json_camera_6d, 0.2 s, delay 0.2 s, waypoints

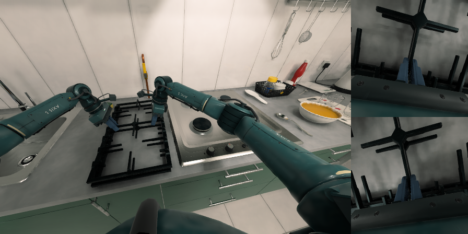R -114 25 599, -31 78 54, -19 -61 77, 8. L -293 51 577, 36 69 63, 18 60 -77, 8. Base. Head -11 38. Camera 452, 0 -79 -62
{"right": {"position": [-0.114, 0.025, 0.599], "rotation": [-0.932, -0.139, -0.334, -0.186, -0.608, 0.772], "gripper": 0.008}, "left": {"position": [-0.293, 0.051, 0.577], "rotation": [0.915, -0.395, -0.090, 0.185, 0.605, -0.775], "gripper": 0.008}, "base": [0.000, 0.000, 0.000], "head": [-0.191, 0.663]}

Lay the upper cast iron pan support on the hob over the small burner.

{"right": {"position": [-0.094, -0.007, 0.575], "rotation": [-0.935, -0.142, -0.325, -0.176, -0.611, 0.772], "gripper": 0.000}, "left": {"position": [-0.273, 0.012, 0.546], "rotation": [0.914, -0.398, -0.083, 0.193, 0.606, -0.772], "gripper": 0.000}, "base": [0.000, 0.000, 0.000], "head": [-0.181, 0.663]}
